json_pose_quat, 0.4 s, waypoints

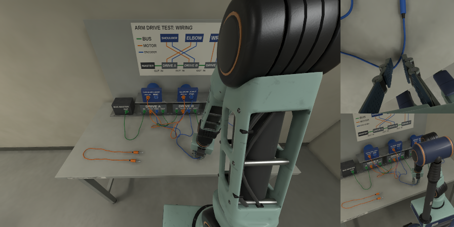R 347 -1 37, 14 -4 -99, -28 -96 0, 24. Base. Camera 4 139 663, 74 3 -67, 4 -100 0
{"arm": {"position": [0.347, -0.001, 0.037], "rotation": [0.011, 0.987, -0.142, 0.074], "gripper": 0.024}, "base": [0.000, 0.000, 0.000]}

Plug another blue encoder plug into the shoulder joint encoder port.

{"arm": {"position": [0.347, 0.000, 0.085]}}
